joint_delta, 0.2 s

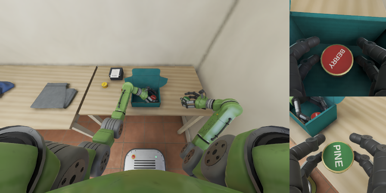R joints 43 1 8 115 110 -137 81, 475 -286 149, 59 57 -57, 70 -71 0, 40, tips 18 -28 146, 18 28 147, -18 31 147, -18 -31 147. L joints -9 11 31 48 84 -96 35, 559 -85 31, 3 -82 -57, -100 -4 0, 62, tips 18 39 147, 18 -39 146, -18 -42 147, -18 42 147. Torso joints 695. Base. Head 0 56. Camera 104 -1 729, 56 0 -83, 0 -100 0

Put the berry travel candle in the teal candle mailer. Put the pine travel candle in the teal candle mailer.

R471513502482517484503500i500500500m500461484r500539484 L503487520531510468543501t500500500i500500500m500501500r500499500 T499
